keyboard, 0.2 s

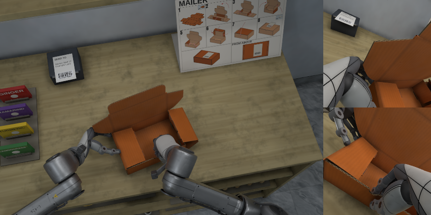R -4 1255 369, -1 100 -9, -38 8 92, 0, tips 17 43 134, 27 56 135, 7 57 135, -11 57 131. L -170 1221 420, 84 52 12, 31 -28 -91, 74, tips 11 -5 133, 25 -95 135, 6 -95 135, -12 -95 131. Base. Camera 1298, 0 91 41, 100 0 0

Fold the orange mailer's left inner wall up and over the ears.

R> d1 s2 i1 j1 index 0 -1 -1 L> a1 r3 w1 x15 thumb 0 -1 0
